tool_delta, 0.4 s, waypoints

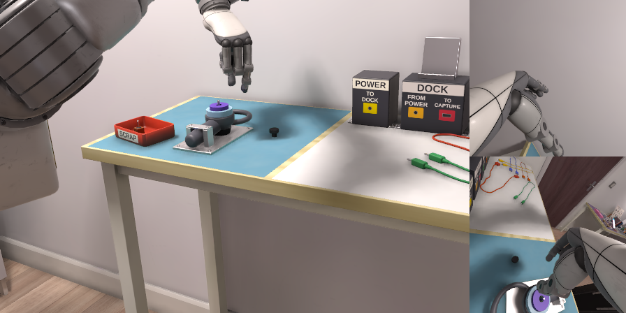R -10 265 1117, -1 100 0, 38 1 -92, 27, tips 14 21 134, 17 81 136, 7 47 80, -11 44 71. L -459 78 1394, 99 -4 10, 9 -17 -98, 104, tips 9 10 133, 25 -112 135, 6 -113 135, -11 -113 131. Base. Camera 1185, -2 36 93, 100 7 0

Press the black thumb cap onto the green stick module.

R518520501499500417499t500501500i500500500m500500500r500500501 L500500501500500500500 B500501500
